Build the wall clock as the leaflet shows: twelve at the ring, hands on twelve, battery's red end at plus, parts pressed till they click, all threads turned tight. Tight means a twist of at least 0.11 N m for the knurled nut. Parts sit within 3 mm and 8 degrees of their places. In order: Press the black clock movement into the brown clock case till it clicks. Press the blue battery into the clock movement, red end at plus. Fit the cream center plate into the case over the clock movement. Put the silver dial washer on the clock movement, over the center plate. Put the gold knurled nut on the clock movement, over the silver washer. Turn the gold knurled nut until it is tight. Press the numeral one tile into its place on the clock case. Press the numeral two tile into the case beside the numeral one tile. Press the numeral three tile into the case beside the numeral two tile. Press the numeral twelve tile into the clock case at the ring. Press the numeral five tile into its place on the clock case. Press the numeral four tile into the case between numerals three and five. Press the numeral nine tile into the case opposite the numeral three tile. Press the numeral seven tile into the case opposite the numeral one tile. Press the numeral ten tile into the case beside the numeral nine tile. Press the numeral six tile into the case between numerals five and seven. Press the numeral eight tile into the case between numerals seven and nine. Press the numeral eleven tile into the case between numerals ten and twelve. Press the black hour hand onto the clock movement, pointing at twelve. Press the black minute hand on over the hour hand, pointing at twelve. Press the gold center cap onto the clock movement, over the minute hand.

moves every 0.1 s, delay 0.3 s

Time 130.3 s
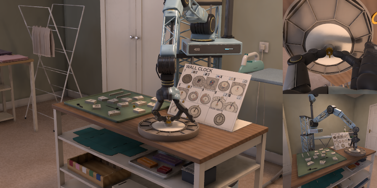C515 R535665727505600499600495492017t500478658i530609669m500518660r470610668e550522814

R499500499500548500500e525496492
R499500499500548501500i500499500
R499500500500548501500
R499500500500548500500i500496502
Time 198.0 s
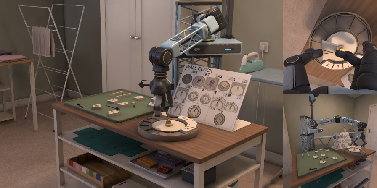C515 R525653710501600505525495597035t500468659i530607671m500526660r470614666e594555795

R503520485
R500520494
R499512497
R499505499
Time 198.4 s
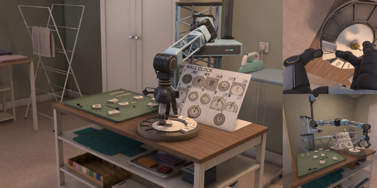C515 R529660700501600505526495597035t500468659i530607671m500526660r470614666e582569796

hold
hold
hold
R500500500
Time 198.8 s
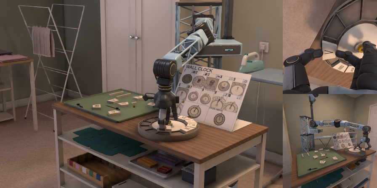C515 R528664699502600504525495597035t500468659i530607671m500526660r470614666e580571796

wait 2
R497504501t500503498i500501499
R495508503m500496499
R496510502i500502498r500501499
R499509501i500503498r500502498
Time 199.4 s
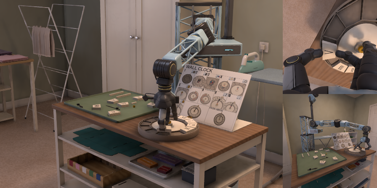C515 R528664699502600504525496597035t500468659i530607671m500526660r470614666e580571796

R500509500t500502499i500504497
R499509500i500504498m500496498r500499500
R499509501i500503498r500498502
R499512501i500503498m500496499r500498501
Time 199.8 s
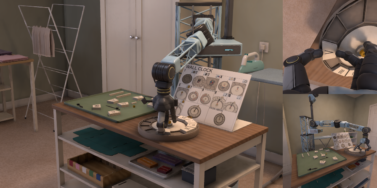C515 R527668700502600504525496597035t500468658i530609668m500527661r470615665e579574797

R500513501
R500514501r500503497
R500514501i500501499
Rr500509493
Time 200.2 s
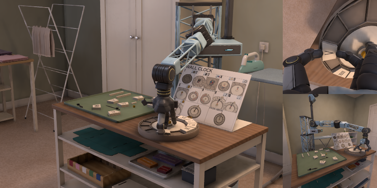C515 R527670700502600503525496597037t500468656i530613666m500528659r470612668e578575797

hold
hold
R500506501t500501501m500497501r500502498
R500501501t500501500m500499500r500498501
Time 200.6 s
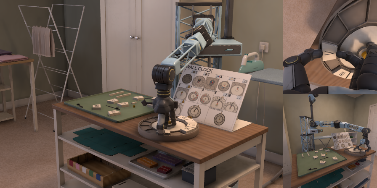C515 R527670700502600504525496597037t500468656i530614665m500528658r470613667e578575797

R500497500t500499500m500501500
R500494500
R499490501t500498500m500502500
R499488502t500499500i500503498r500509494
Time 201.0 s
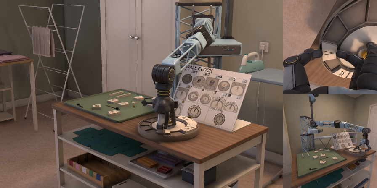C515 R527669700502600504525496597037t500468657i530614665m500528658r470608670e578574797

R496487509500499500500t500498501i500507495m500503501r500511492
R493488519500497500500i500508494m500503501r500515488
R489491530500490500500i500507494r500511491e529473497
R486495538500483501500m500502501r500509493
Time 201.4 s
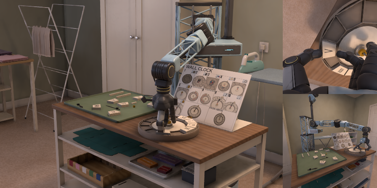C515 R526665701502600504525496597040t500466657i530616664m500530658r470611668e581569796

R484497541500478501500i500503497r500508493e521468500
R485497543501473500500r500508493e508457506
R486498545501469500500r500504496e494448509
R489498546501468501500e490446512
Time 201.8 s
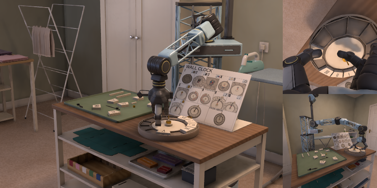C515 R521662716501600503502497600044t500465657i530623658m500532660r470620661e593555795

R493498546501467501500r500501499e493452513
R495498546501467501500e495460512
R496498547501467500500e497465512
R497498549501467500500e494465514
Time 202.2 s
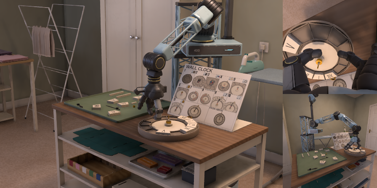C515 R516662736499600503455497589044t500465657i530624657m500532660r470624657e590533800

R498499550501467500500e489463517
R498499550501466500500
R500499551501465500500
R501498552501465500500
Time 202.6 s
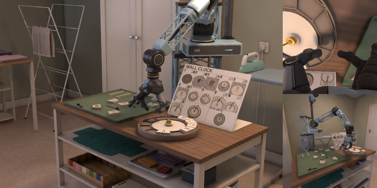C515 R515662757497600502417497556044t500465657i530624657m500532660r470625657e587516807

R502498553501465500500
R502499554501464500500
R502499555501463500500
R502499554501463499500
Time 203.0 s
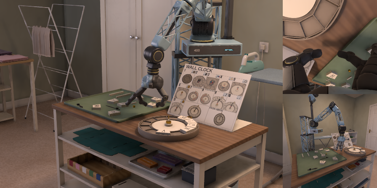C515 R515661780496600500400496506044t500465657i530624657m500532660r470625657e577500818

R502499552501464499500
R502501551500468499500
R503505553500474499500
R502509550501481499500
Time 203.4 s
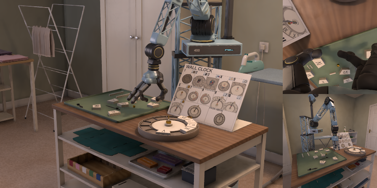C515 R516661803495600498413495451044t500465657i530624657m500532660r470625657e561488833

R502514535501490499500
R502516520
R501513509
R500506503500500500500
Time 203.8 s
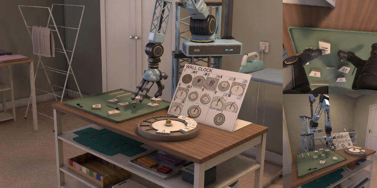C515 R518664823496600497431495427044t500465657i530624657m500532660r470625657e547485845

R500502500
R500501500
hold
hold
